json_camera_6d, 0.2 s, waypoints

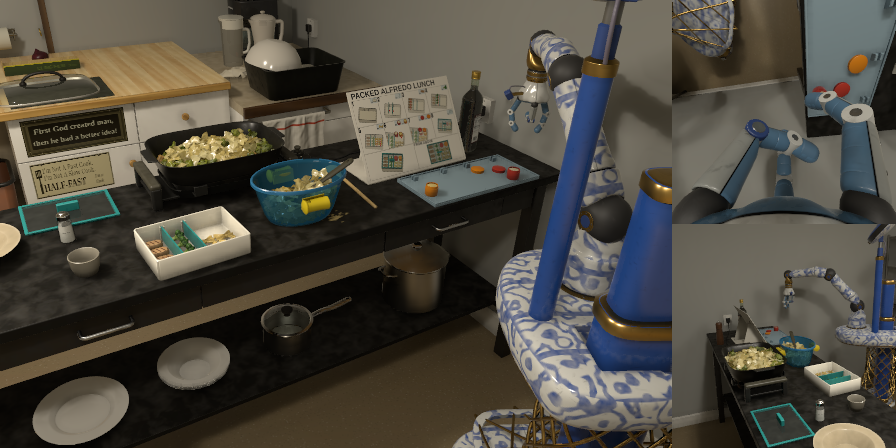R 569 -281 1798, -2 87 49, 14 -48 87, 50, tips 0 28 103, 30 18 147, -31 18 147. Base. Camera 1690, 2 -87 -50
{"arm": {"position": [0.569, -0.281, 1.798], "rotation": [-0.990, -0.088, 0.113, 0.141, -0.478, 0.867], "gripper": 0.050, "thumb": [0.000, 0.028, 0.103], "index": [0.030, 0.018, 0.147], "middle": [-0.031, 0.018, 0.147]}, "base": [0.000, 0.000, 0.000]}

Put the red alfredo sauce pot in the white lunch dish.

{"arm": {"position": [0.568, -0.281, 1.799], "rotation": [-0.990, -0.086, 0.114, 0.141, -0.478, 0.867], "gripper": 0.050, "thumb": [0.000, 0.028, 0.103], "index": [0.031, 0.018, 0.147], "middle": [-0.031, 0.018, 0.147]}, "base": [-0.001, -0.002, -0.008]}
